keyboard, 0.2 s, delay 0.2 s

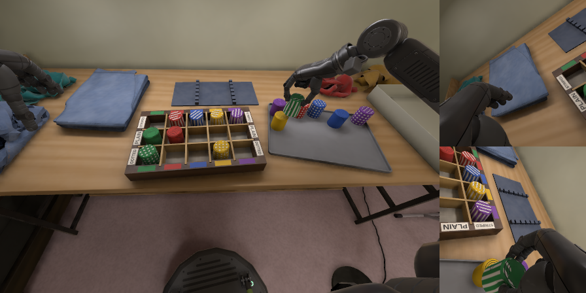R 261 323 449, 1 100 0, -78 0 63, 35, tips 15 22 124, 24 72 125, 7 72 125, -10 41 62, -21 40 56. L -361 230 278, 0 100 0, 19 0 -98, 96, tips 15 12 123, 21 -106 124, 4 -106 125, -13 -107 122, -28 -104 102. Base. Head -11 43. Camera 467, 3 79 61, 100 -3 0

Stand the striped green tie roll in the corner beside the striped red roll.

R> a49 f1 s2 x3 thumb 0 -1 0
